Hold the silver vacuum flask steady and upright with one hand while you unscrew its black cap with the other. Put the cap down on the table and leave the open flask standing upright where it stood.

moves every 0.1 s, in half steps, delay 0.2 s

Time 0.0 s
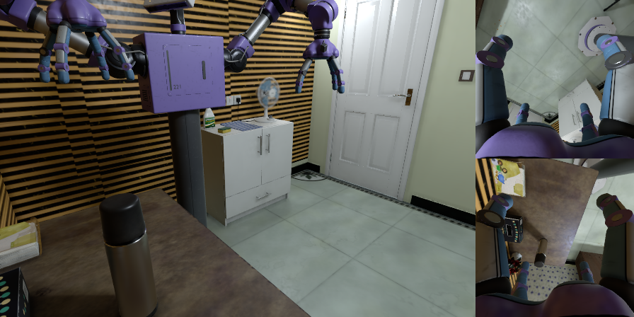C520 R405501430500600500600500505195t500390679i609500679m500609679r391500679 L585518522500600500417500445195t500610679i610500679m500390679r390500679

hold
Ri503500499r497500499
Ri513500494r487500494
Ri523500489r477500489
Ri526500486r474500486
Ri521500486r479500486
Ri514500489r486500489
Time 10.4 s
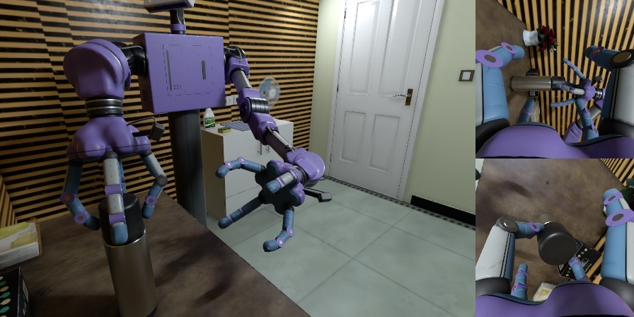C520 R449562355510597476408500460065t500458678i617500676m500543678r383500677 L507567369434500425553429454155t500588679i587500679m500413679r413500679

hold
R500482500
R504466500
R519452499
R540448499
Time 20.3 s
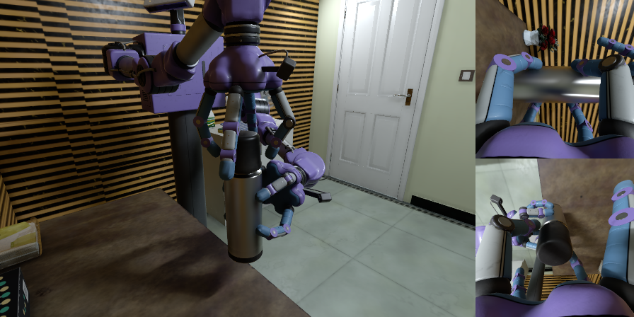C520 R506535367500600500402500520085t500449678i634500667m500553679r369500669 L507567369434500425553429453091t500556677i552507677m493445678r446491677

R500500500500586500500m500499500 Lt498473491
R500500500500596500500r496500497 Lt498473491
R500500500500596500500i505500496 Lt498473491
R500500500500596500500i505500496 Lt498473491
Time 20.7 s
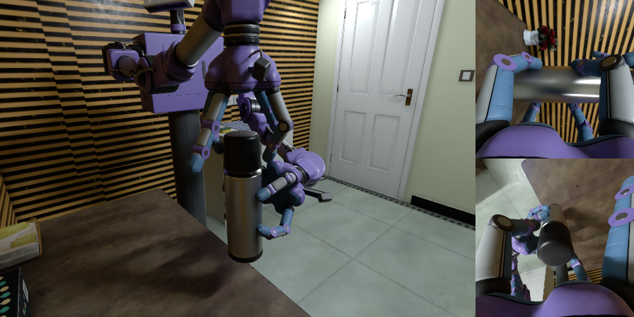C520 R506535367500600500420500561084t500448678i640500663m500552679r355500659 L507567369434500425553429453091t500556677i552507677m493445678r446491677

R500500500500586500500i505500496 Lt498473491
R500500500500550500500i504500496 Lt498473491
Ri502500498 Lt498473491
Ri503500497 Lt498473491
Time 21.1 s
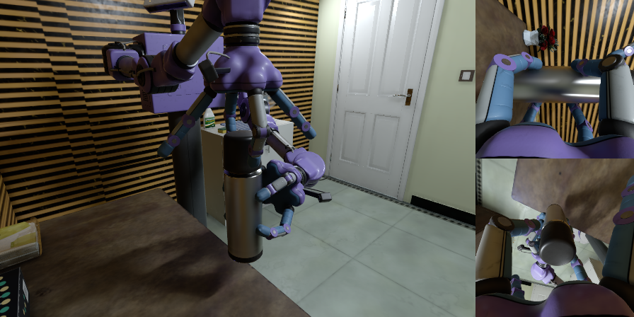C520 R506535367500600500473500596084t500448678i644500659m500552679r354500658 L507567369434500425553429453091t500556677i552507677m493445678r446491677

Rt500507500i503500497m500492500 Lt498473491
Rt500511500m500488500 Lt498473491
Rt500511500m500497500 Lt498473491
Rt500501499i502500498m500494498r501500501 Lt498473491
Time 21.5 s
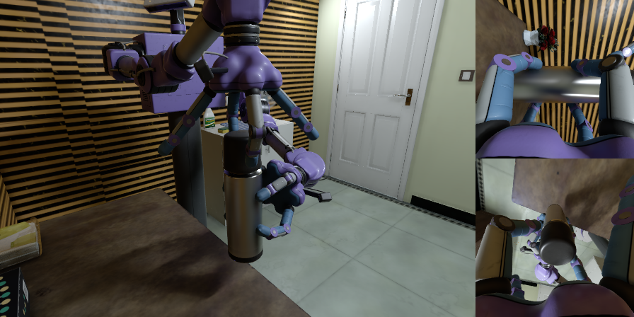C520 R506535367500600500475500597074t500455679i643500660m500549679r354500658 L507567369434500425553429453091t500556677i552506677m493445678r446491677

Rt500507495i499500500m500479491r505500504 Lt498473491
Rt500518490i496500503m500463483r507500506 Lt498473491r538531483
R500500500498490501500t500523488i494500505m500459479r508500506 Lt498473491
R500496500498460501500i495500504r508500506 Lt498473491
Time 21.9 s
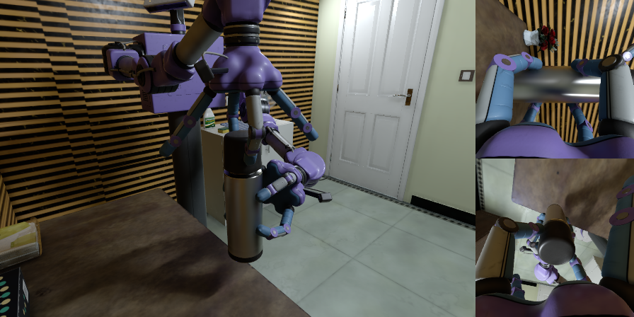C520 R506535367500600500474500597067t500459676i639500663m500546678r357500660 L507567368434501425553430453091t500556677i552506677m493445678r446491677

R500494500500430500500t500525488i496500503m500459479r508500506 Lt498473491
R500494500500414500500i496500502r508500505 Lt498473491
R500494500500412500500i497500502m502459480r508500505 Lt498473491
R500492500500414500500i498500501m503459479r508500505 Lt498473491
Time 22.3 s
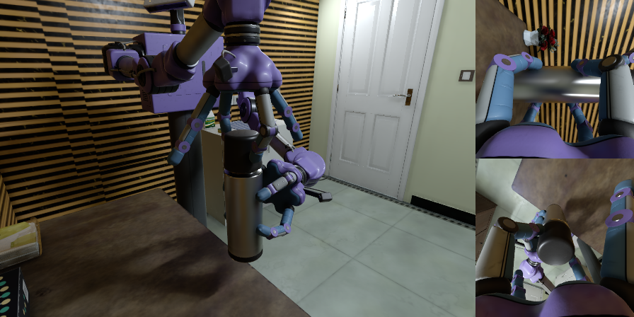C520 R506534367500600500443500582065t500460676i632500669m499545677r367500667 L507567368434501425553430453091t500556677i552507677m493445678r446491677

R500492500500426500500i495500503r508500505 Lt498473491
R500496500500456500500r509500505 Lt498473491
Lt498473491
Ri496500502 Lt498473491
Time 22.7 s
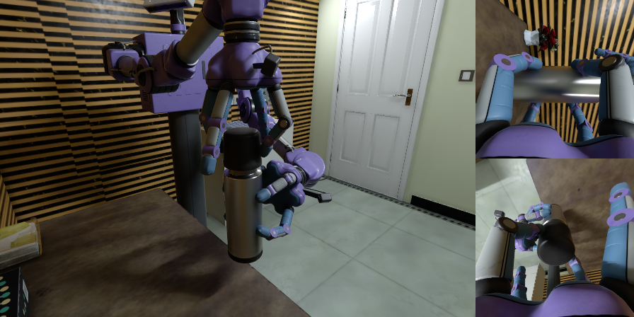C520 R506533368500600500408500539065t500460676i627500672m499544677r376500674 L507567369434501425553430453091t500556677i552507677m493445678r446491677

Rr503500501 Lt498473491
Lt498473491
R499488498i497500501m503459479r503500501 Lt498473491
R499472498 Lt498473491
R500448500i496500501 Lt498473491
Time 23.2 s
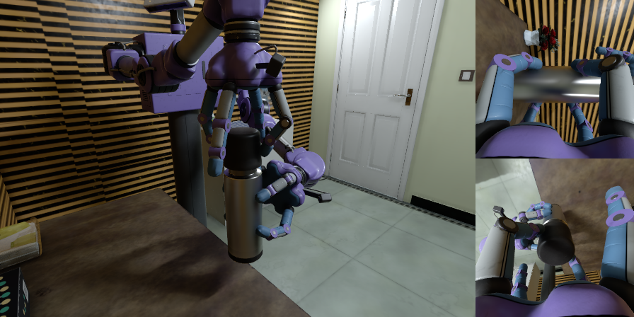C520 R506533367500600500407500536065t500460676i622500674m499544677r383500677 L507567369434501425553430452091t500556677i552507677m493445678r446491677

R497428499i496500502 Lt498473491
R478426483499502498500 Lt498473491
R449434462497506497500 Lt498473491
R424466448495508498500 Lt498473491
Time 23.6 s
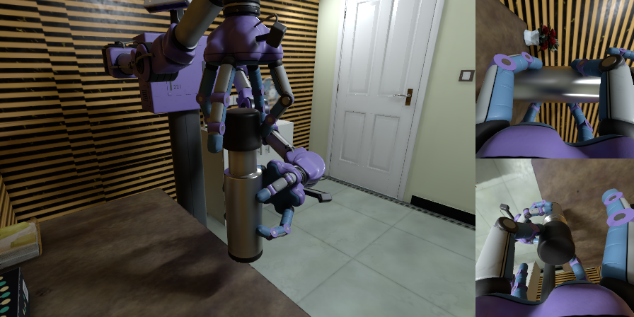C520 R506522367500600500407500536065t500460676i617500676m501544677r384500677 L507567369434501425553430452091t500556677i552507677m493445678r446491677

R414504443495510498500i499500500m498459479 Lt498473491
R417544451497510499500 Lt498473491
R421570462500510500500 Lt498473491
R431588477501510502500 Lt498473491
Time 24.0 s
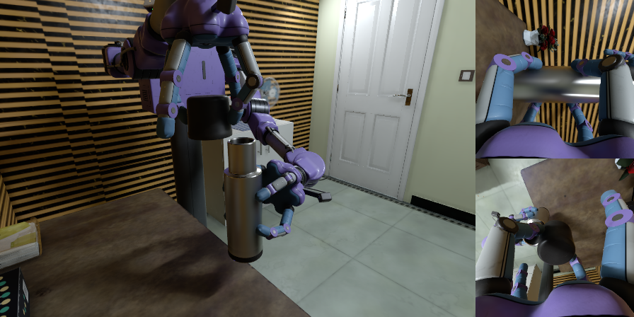C520 R490518356502600496409503541065t500460676i616500677m501544677r384500677 L507567369434500425553429453091t500556677i552507677m493445678r446491677

R440596489501510504500 Lt498473491
R449604501501510504500 Lt498473491
R456606508503510503500 Lt498473491
R462606519504512505500 Lt498473491
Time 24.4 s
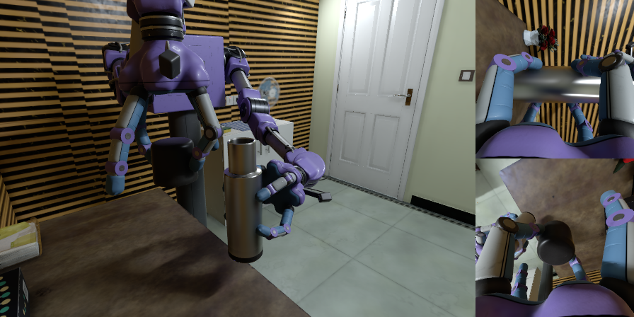C520 R476536352501600497412502548065t500460676i616500677m501544677r384500677 L507567369434500425553429453091t500556677i552507677m493445678r446491677

R468606528504514505500 Lt498473491
R475606540501518504500 Lt498473491
R479604547501522502500 Lt498473491
R489600556501526502500 Lt498473491
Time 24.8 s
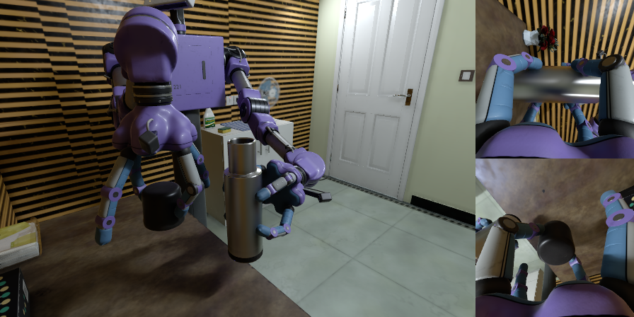C520 R469559356498600499417499556065t500460676i616500677m500544677r384500677 L507567369434500425553429453091t500556677i552507677m493445678r446491677

R493596560500528500500 Lt498473491
R497594565500532500500 Lt498473491
R501592568501536497500 Lt498473491
R505586569501538497500 Lt498473491
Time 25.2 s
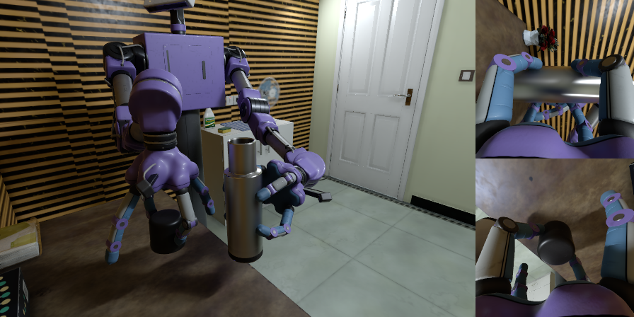C520 R466580368497600499430499571065t500460676i616500677m500544677r384500677 L507567369434500425553429453091t500556677i552507677m493445678r446491677

R506578566501538497500 Lt498473491
R508572555501532497500 Lt498473491
R507570540502524499500 Lt498473491
R502562523502514499500 Lt498473491
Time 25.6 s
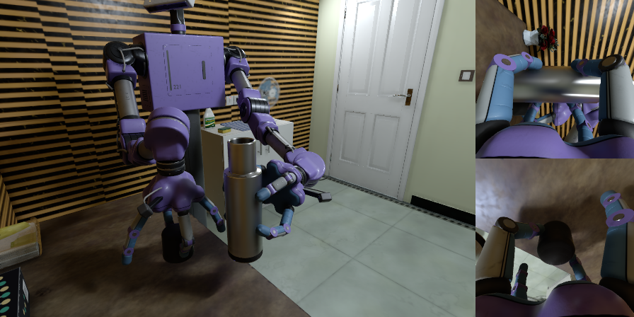C520 R467599383500600499454500589065t500460676i616500677m500544677r384500677 L507567369434500425553429453091t500556677i552507677m493445678r446491677

R501550508 Lt498473491
R501534502 Lt498473491
R500522500t500523490m500462482 Lt498473491
R500510500t500510496m500482494 Lt498473491
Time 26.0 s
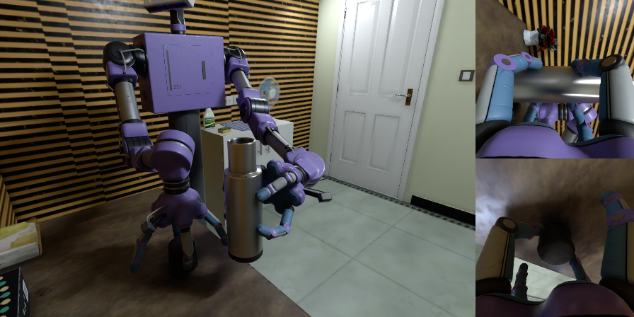C520 R468610386500600500460499592065t500460676i616500677m500544677r384500677 L507567369434500425553429453091t500556677i552507677m493445678r446491677

Rt500499500m500501500 Lt498473491
R500502500t500498500m500502500 Lt498473491
Rt500496500m500504500 Lt498473491
Rt500488501i511500494m500511500r489500494 Lt498473491
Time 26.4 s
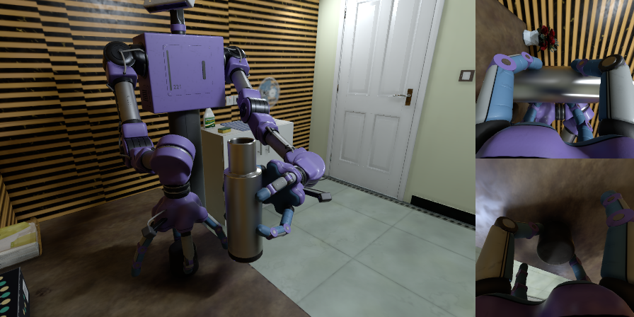C520 R468611386500600500459500591068t500458677i616500677m500546678r384500677 L507567369434500425553429453091t500556677i552507677m493445678r446491677

Rt500486502i517500491m500512501r483500491 Lt498473491
Ri517500490m500508501r483500490 Lt498473491
Ri515500490r484500490 Lt498473491
Ri513500490r487500490 Lt498473491
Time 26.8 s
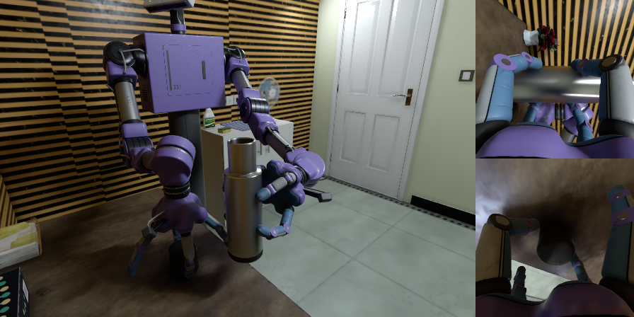C520 R468612386500600500459500591092t500445678i628500671m500556678r372500671 L507567369434500425553429453091t500556677i552507677m493445678r446491677

Ri510500493r489500492 Lt498473491
Ri507500495 Lt498473491
Ri503500497 Lt498473491
Ri501500499r499500499 Lt498473491
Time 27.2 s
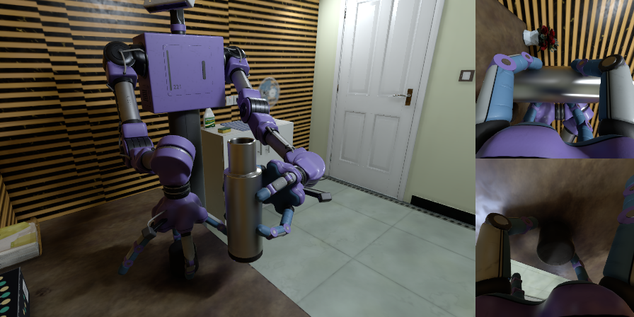C520 R468612386500600500459500591095t500443678i644500659m500558679r356500659 L507567369434500425553429453091t500556677i552507677m493445678r446491677

Ri501500499 Lt498473491
Ri504500496 Lt498473491
R500492500500502500500 Lt498473491
R500470500 Lt498473491
R492444497498502501500i504500496 Lt498473491
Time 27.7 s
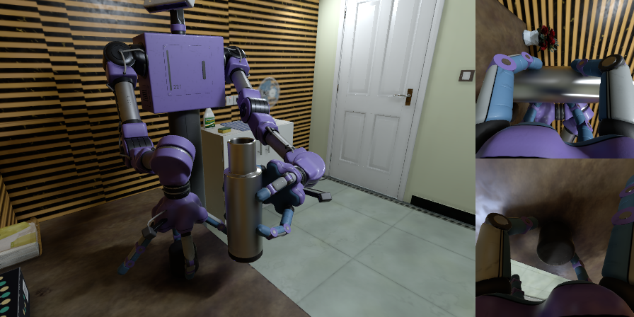C520 R468612386500600500459500591095t500443678i643500660m500558679r355500658 L507567369434500425553429453091t500556677i552507677m493445678r446491677

R470424484496506500500 Lt498473491
R448418471491512499500 Lt498473491
R431424456489520500500 Lt498473491
R430428448487526499500 Lt498473491
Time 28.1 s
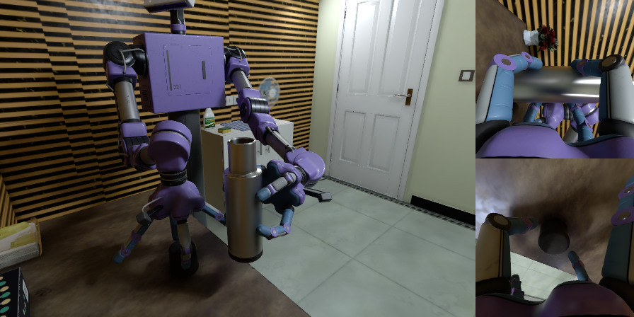C520 R465601385500600498462501592095t500443678i643500660m500558679r354500658 L507567369434500425553429453091t500556677i552507677m493445678r446491677

R441424441485530495500 Lt498473491
R456416442486532492500 Lt498473491
R475408445487534490500 Lt498473491
R493402449489534487500 Lt498473491
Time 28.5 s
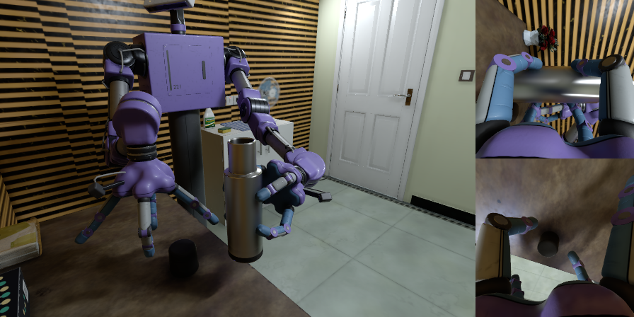C520 R452585374501599489479511597095t500443678i643500660m500558679r354500658 L507567369434500425553429453091t500556677i552507677m493445678r446491677

R511400457488532485500 Lt498473491
R526398462490528485500 Lt498473491
R539398472491524482500 Lt498473491
R548400479493520481500 Lt498473491
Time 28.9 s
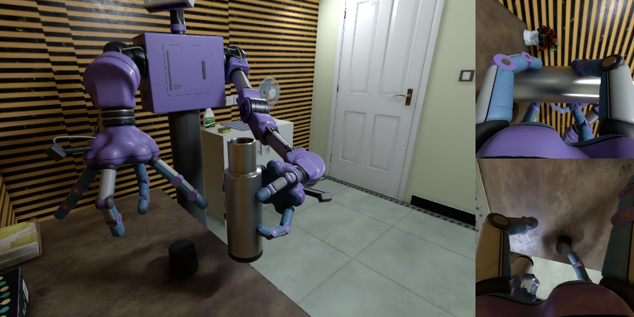C520 R450565363506598479505520598095t500443678i643500660m500558679r354500658 L507567369434500425553429453091t500556677i552507677m493445678r446491677

R558404488493518483500 Lt498473491
R566408494495518482500 Lt498473491
R573414500497516482500 Lt498473491
R576418507500516483500 Lt498473491
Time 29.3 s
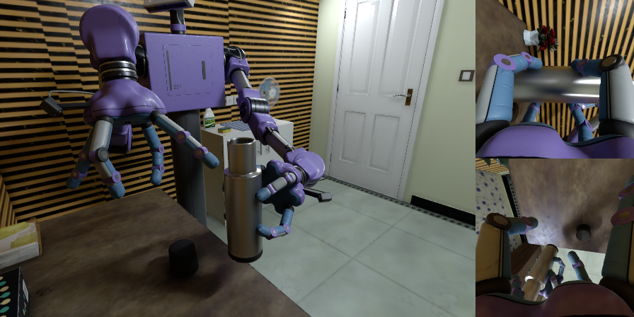C520 R462541358516595472525523594095t500443678i643500660m500558679r354500658 L507567369434500425553429453091t500556677i552507677m493445678r446491677

R582424513502516482500 Lt498473491
R589434519506516483500 Lt498473491
R594450526511518485500 Lt498473491
R598472531517522489500 Lt498473491
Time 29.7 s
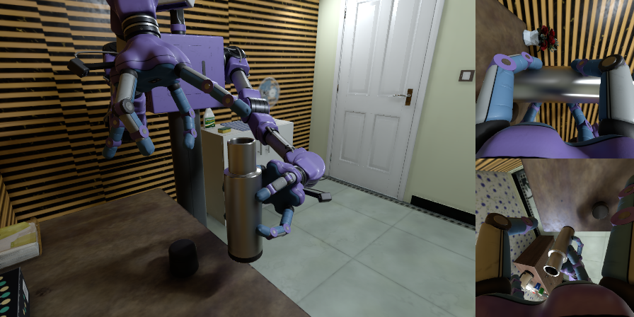C520 R476526359523593471537519591095t500443678i643500660m500558679r354500658 L507567369434500425553429453091t500556677i552507677m493445678r446491677

R597506533522524496500 Lt498473491
R584536530523522504500t500508500i503500497m500495500 Lt498473491
R559558520517516506500t500510500 Lt498473491
R535564508510510505500t500504500m500495500 Lt498473491
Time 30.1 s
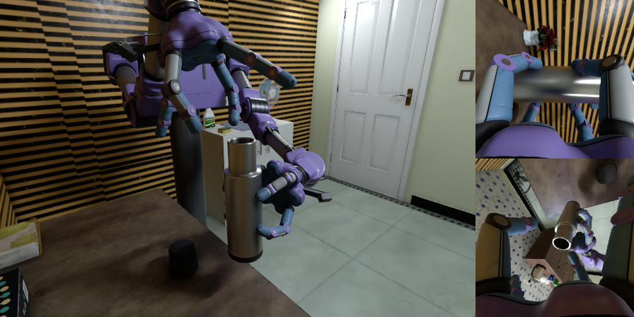C520 R496521365526594478552505585095t500443678i643500660m500558679r354500658 L507567369434500425553429453091t500556677i552507677m493445678r446491677

R516556498t500503500m500495500 Lt498473491
R509538495m500495500 Lt498473491
R503520497m500498500 Lt498473491
Rt500509497i502500498m500487496r504500503 Lt498473491
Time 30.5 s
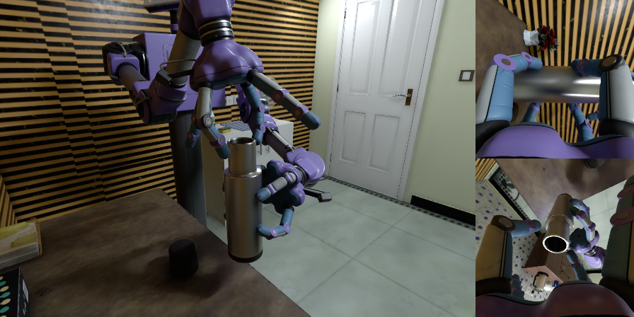C520 R505533368520597485559500580082t500450679i642500661m500552679r354500658 L507567369434500425553429453091t500556677i552507677m493445678r446491677

Rt500501500i504500496m500497499r499500500 Lt498473491
Rt500507498i502500498m500488497r503500503 Lt498473491
Rt500503502i505500495m500498502r497500498 Lt498473491
Rt500508501m500493502 Lt498473491
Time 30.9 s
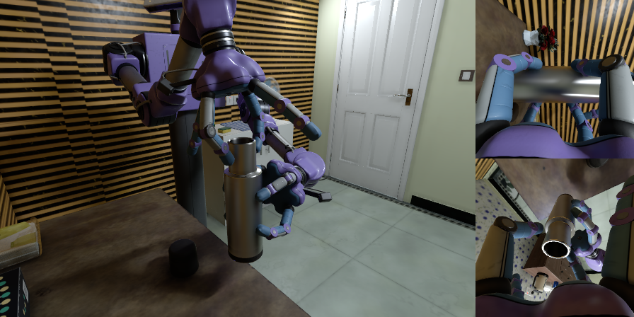C520 R506535368521597485559500581066t500457677i641500662m500543677r357500659 L507567369434500425553429453091t500556677i552507677m493445678r446491677

Rt500508502m500493502 Lt498473491
Rt500503499i505500495m500495499 Lt498473491
Rt500511494i502500498m500480490r503500503 Lt498473491
Rt500521487i499500501m500467480r507500506 L500498500t498473491
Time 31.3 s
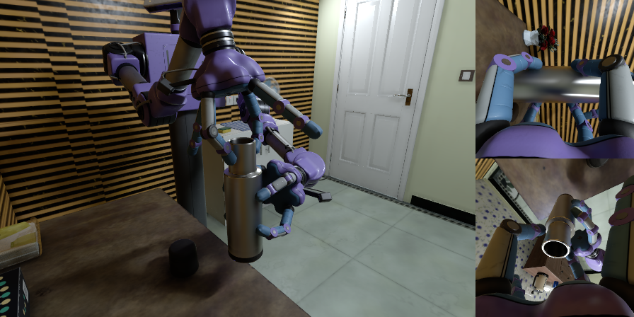C520 R506535368521597485559500581055t500464679i641500662m500538679r354500658 L507567369434500425553429453091t500556677i552507677m493445678r446491677

Rt500524486i495500504m500462477r509500507 Lt498473491
Rt500525486i494500504m500462477r508500506 Lt498473491
Rt500524487i494500505r508500506 Lt498473491
Ri494500504m500462478r508500505 Lt498473491
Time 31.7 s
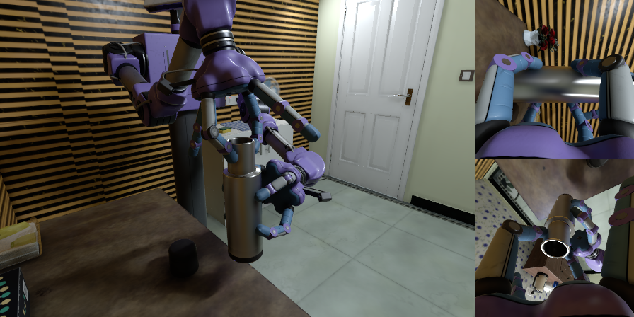C520 R506535368521597485559500581047t500468676i638500665m500534677r360500663 L507567368434501425553429453091t500556677i552507677m494445678r446491677

Ri492500505r508500505 Lt498473491
Rr508500505 Lt498473491
Ri495500503r508500505 Lt499475492i466476486m523538483r537526484
Ri495500502r509500505 Lt499489497i483493496m506519495r519509495
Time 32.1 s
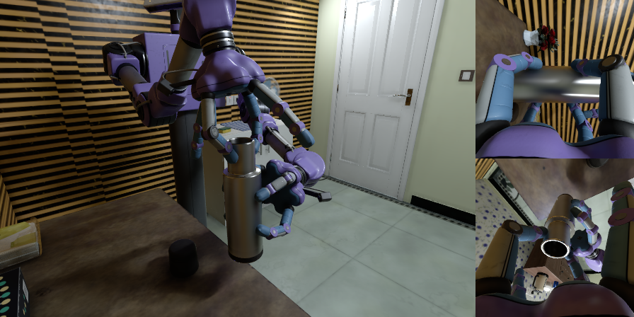C520 R506535368521597485559500581047t500468676i629500671m500534677r371500670 L507567368434501425552429453091t500556677i552507677m494445678r446491677

Lt500501500i500500501m500500501r499500500
Ri496500502r504500502 Lt500502500i503499500m500497500r498500500
Ri495500502r503500501 Lt500504500i505498500m501495500r496501500
Lt500513501i516496501m504485500r486504501
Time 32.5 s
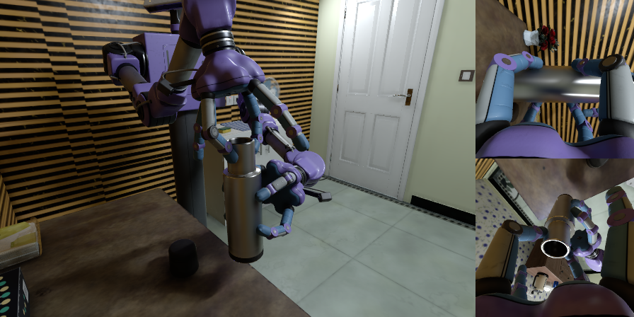C520 R506535368521597485559500581047t500468676i622500674m500534677r380500675 L507567369434501425553429453093t500558678i553509677m493445678r445490677

Ri496500502r503500501 Lt500527500i531495501m505472500r471505501
Lt500519501i525494501m505478501r474508501
Lt500509500i513495500m504489500r487506500
Li502497500r499504500
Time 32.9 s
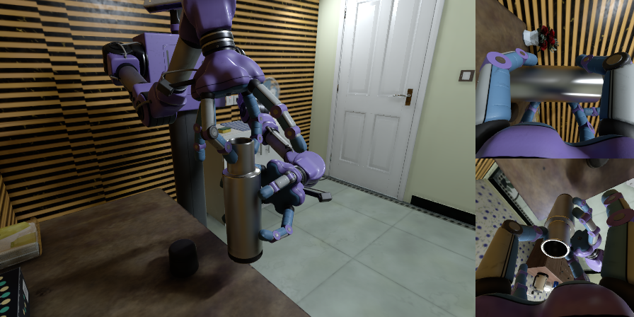C520 R506535367521597485559500581047t500467676i617500676m501534677r383500677 L507567369434500425553429453124t500573679i569505679m496429679r430493679

hold
hold
R490498491 Lr501501500
R481498479
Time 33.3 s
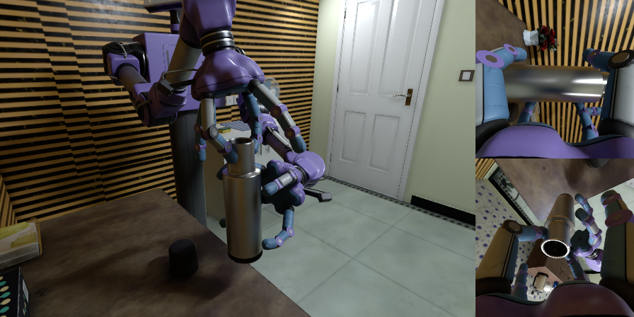C520 R506535367521597485559500581047t500467676i616500677m501534677r384500677 L507567369434500425553429453143t500582679i582500679m500418679r418499679

R467498464
R457498456
R441504452
R427510455
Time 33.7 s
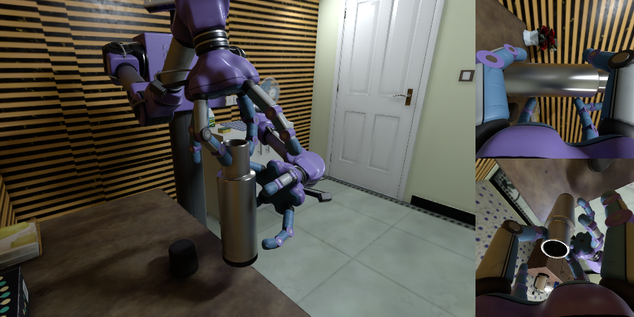C520 R501535362521597485559500581047t500467676i616500677m501534677r384500677 L507567369434500425553429453143t500581679i582500679m500418679r418500679

R416522472
R415530490
R412534500
R410534501
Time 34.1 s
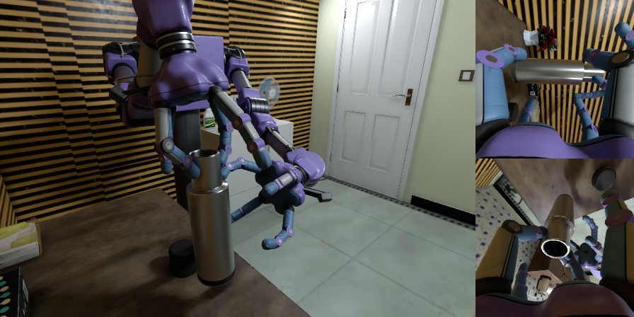C520 R488538355521597485559500581047t500467676i616500677m501534677r384500677 L507567369434500425553429453143t500581679i582500679m500418679r418500679

R413536502
R413534502
R412534500
R414536499
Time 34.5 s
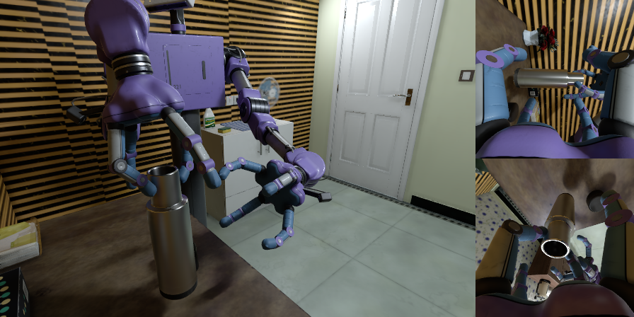C520 R469546355521596484559500581047t500467676i616500677m501534677r384500677 L507567369434500425553429453143t500581679i582500679m500418679r418500679

R432542501
R453544501
R477542500
R489534500
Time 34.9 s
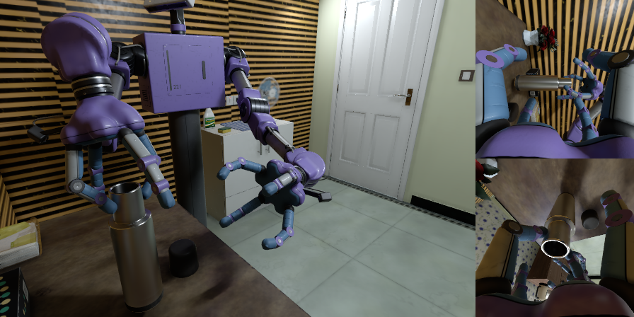C520 R452554354521596484559500581047t500467676i616500677m501534677r384500677 L507567369434500425553429453143t500581679i582500679m500418679r418500679

R498524501
R500512500
hold
R500508500
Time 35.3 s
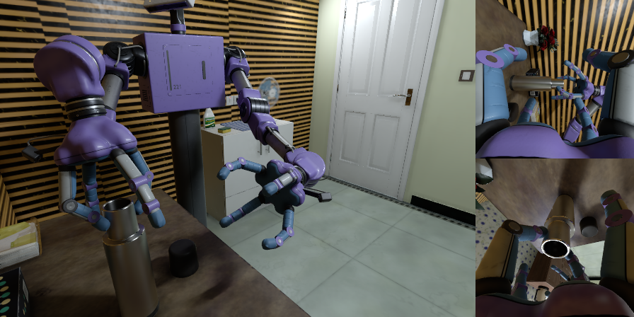C520 R449561354521597485559500581047t500467676i616500677m500534677r384500677 L507567369434500425553429453143t500581679i582500679m500418679r418500679

hold
hold
R500500500500500500500
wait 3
Rt500515493m500476488
Rt500503499m500495499
Rt500498500m500501500
Rt500497500m500503500
Rt500492500i505500497m500509500r494500497
Rt500488502i517500491m500512501r484500491
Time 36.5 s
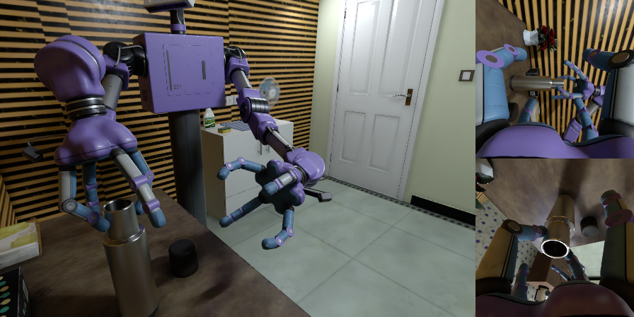C520 R449561354521596484559500581050t500466677i616500677m500535678r384500677 L507567369434500425553429453143t500581679i582500679m500418679r418500679

Ri520500488r480500488
Ri516500489r480500487
R500496500t500491501i513500490m500510501r485500490
R497484503499500498500t500490500i510500492m500510500r491500493
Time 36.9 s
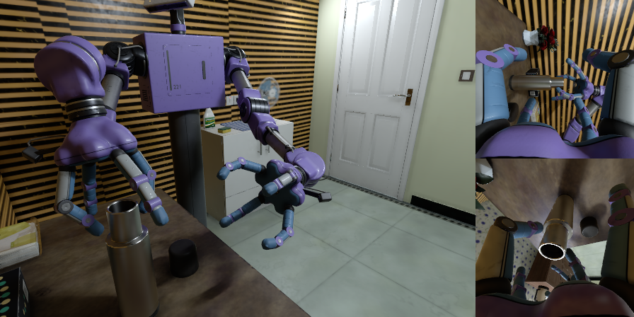C520 R449561354521596484559500581072t500454678i630500670m500546678r371500670 L507567369434500425553429453143t500581679i582500679m500418679r418500679

R495462504496500495500i508500494m500508500r495500496
R491432505492500490500t500497500
R491408505491500488500
R491398505490500487500
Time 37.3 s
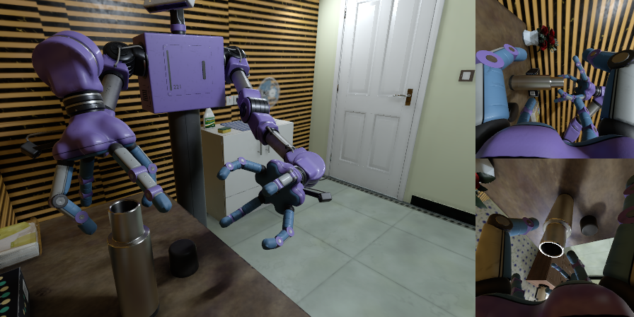C520 R449558355523596483559500581092t500444679i644500659m500555679r356500659 L507567369434500425553429453143t500581679i582500679m500418679r418500679

R493406505492500486500
R493428505494500490500
R495452504495500493500
R499478503
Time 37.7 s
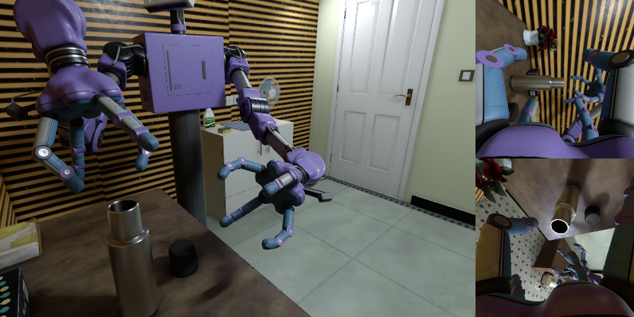C520 R447538356531592477559500581094t500443679i646500658m500557679r354500658 L507567369434500425553429453143t500581679i582500679m500418679r418500679

hold
Rr500500499
R500500500
Rr499500499
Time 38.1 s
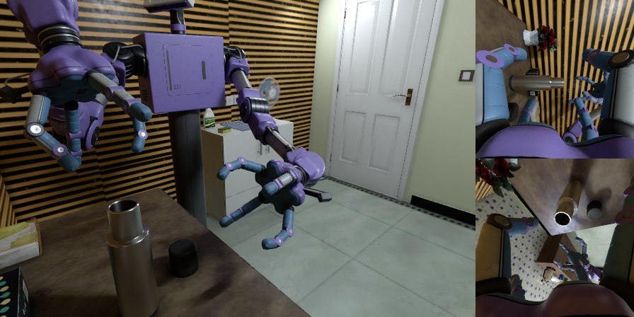C520 R447531356534591475559500580094t500443679i646500658m500557679r354500658 L507567369434500425553429453143t500581679i582500679m500418679r418500679

hold
hold
hold
hold
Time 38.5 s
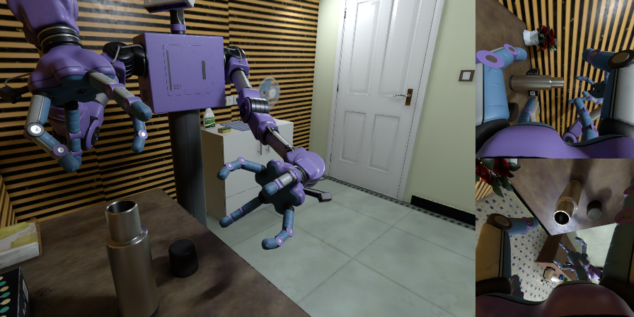C520 R447531356534591475559500581094t500443679i646500658m500557679r354500657 L507567369434500425553429453143t500581679i582500679m500418679r418500679

hold
hold
hold
hold
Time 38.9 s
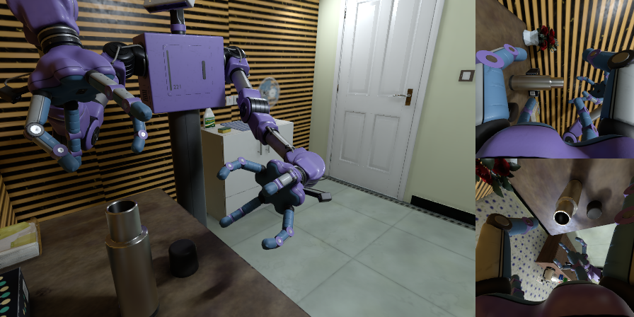C520 R447531356534591475559500581094t500443679i646500658m500557679r354500657 L507567369434500425553429453143t500581679i582500679m500418679r418500679

hold
hold
hold
hold
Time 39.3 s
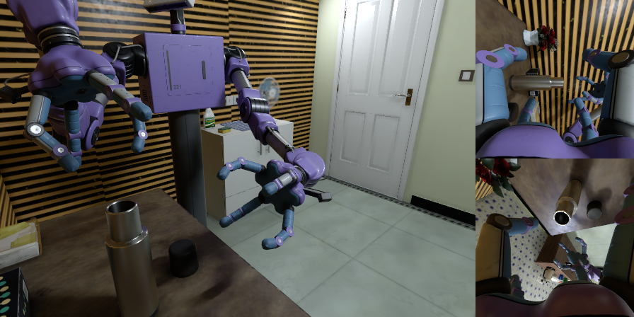C520 R447531356534591475559500581094t500443679i646500658m500557679r354500657 L507567369434500425553429453143t500581679i582500679m500418679r418500679

done
